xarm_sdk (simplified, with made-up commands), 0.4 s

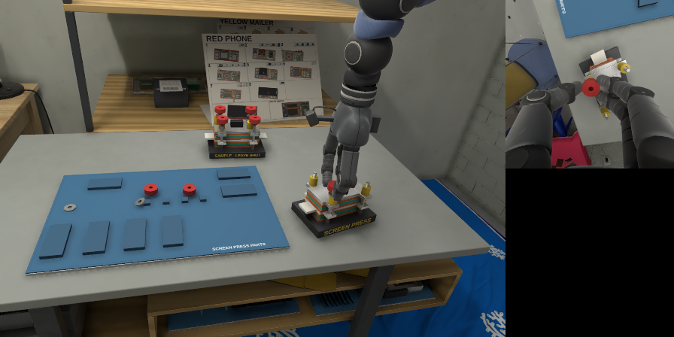R 541 -230 124, 0 0 -100, 78 -62 0, 21, tips 0 -23 176, 15 21 178, -15 20 178. Base. Camera 170 296 522, 66 -54 -52, -60 -80 7
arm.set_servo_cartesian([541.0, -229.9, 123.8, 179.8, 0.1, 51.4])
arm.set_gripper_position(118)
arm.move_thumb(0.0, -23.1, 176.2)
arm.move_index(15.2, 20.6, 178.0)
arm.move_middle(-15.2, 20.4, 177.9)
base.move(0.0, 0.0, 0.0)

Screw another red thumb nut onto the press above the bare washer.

arm.set_servo_cartesian([542.4, -229.0, 123.5, 179.6, -0.2, 24.0])
arm.set_gripper_position(34)
arm.move_thumb(0.0, -12.0, 172.7)
arm.move_index(15.2, 12.0, 175.4)
arm.move_middle(-15.2, 11.9, 175.3)
